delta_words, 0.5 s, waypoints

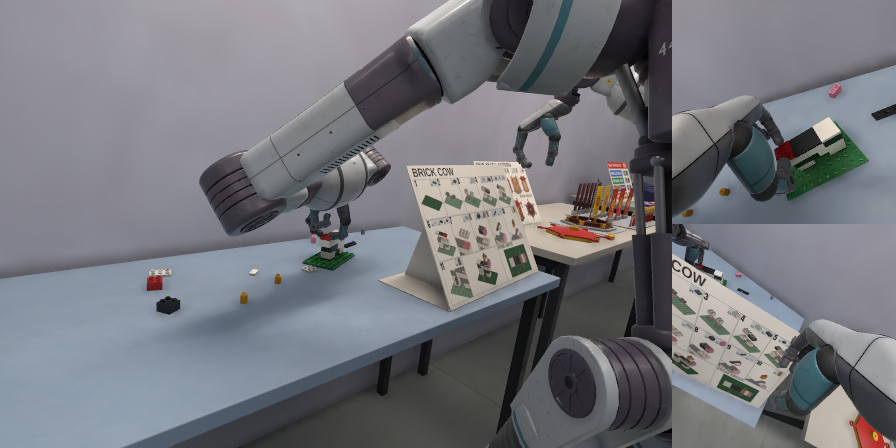R 583 56 1186, 14 98 -16, -64 22 74, 45, tips 21 26 153, 30 90 155, 5 91 154. L 0 321 1120, 1 100 -1, 91 -1 -41, 14, tips 24 -34 133, 26 -80 135, 9 -56 78. Base. Camera 394, 2 24 97, 100 -9 0

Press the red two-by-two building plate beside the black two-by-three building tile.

R left 1 away 1 open 1t500500500i500500500m500500500 L down 12 near 1 tipaway 0 close 14t499498498i501505498m500500500
